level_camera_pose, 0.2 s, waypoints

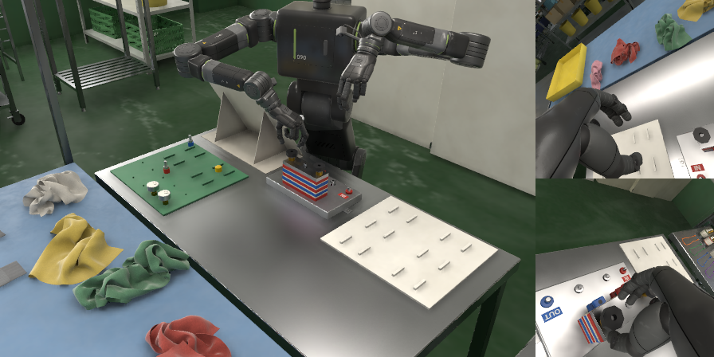R 62 784 1509, 0 100 1, 96 0 -29, 45, tips 15 17 124, 24 76 125, 6 77 125, -10 40 66, -21 39 59. L 225 583 1363, 0 100 1, 58 0 81, 46, tips 15 -16 124, 24 -77 125, 6 -78 125, -10 -40 66, -22 -39 59. Base. Camera 968, -1 52 85, 100 2 0
R516696627500600501596500471045t500500500i500500500m500500500r500500500l500500500 L556646591500600501558500581046t500500500i500500500m500500500r500500500l500500500 B500500500

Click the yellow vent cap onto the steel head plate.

R506694631500600501597500477037t500504500i500496500m500497500 L556646591500600500558500581046t500501500l500499500
